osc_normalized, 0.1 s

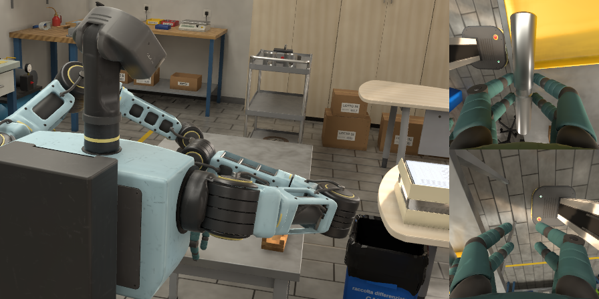R 305 -92 103, 0 0 -100, -100 0 0, 35, tips 19 -26 131, 19 26 131, -19 26 131, -19 -26 131. L 475 1 83, -8 0 -100, 100 0 -8, 24, tips 19 19 130, 19 -21 131, -19 -21 131, -19 19 131. Base. Camera -793 -470 728, 91 26 -31, 30 -95 7

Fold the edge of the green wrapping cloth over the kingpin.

[-0.002, -0.001, 0.001, 0.000, 0.000, 0.000, 0.36, 0.000, 0.000, 0.000, 0.000, 0.000, 0.000, 0.000, 0.000, 0.000, 0.000, 0.000, 0.000, -0.002, -0.001, 0.001, 0.000, 0.000, 0.000, 0.84, 0.000, 0.000, 0.000, 0.000, 0.000, 0.000, 0.000, 0.000, 0.000, 0.000, 0.000, 0.000, -0.005, 0.204, -0.066]
